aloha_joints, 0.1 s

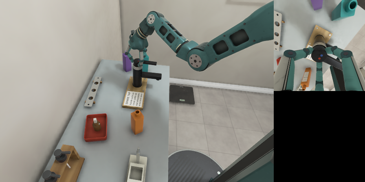R joints 5 29 80 24 -76 143, 592 -4 195, 2 0 -100, -84 -55 -1, 38, tips 0 -28 151, 24 14 151, -23 14 151. Torso joints 820. Base. Camera 90 520 713, 48 -50 -72, -71 -71 1
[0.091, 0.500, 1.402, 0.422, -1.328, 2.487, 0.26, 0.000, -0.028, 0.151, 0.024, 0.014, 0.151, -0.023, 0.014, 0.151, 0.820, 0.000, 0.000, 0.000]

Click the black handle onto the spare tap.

[0.089, 0.503, 1.346, 0.423, -1.293, 2.473, 0.16, 0.000, 0.003, 0.134, -0.013, -0.011, 0.122, 0.013, -0.007, 0.125, 0.820, 0.000, 0.000, 0.000]
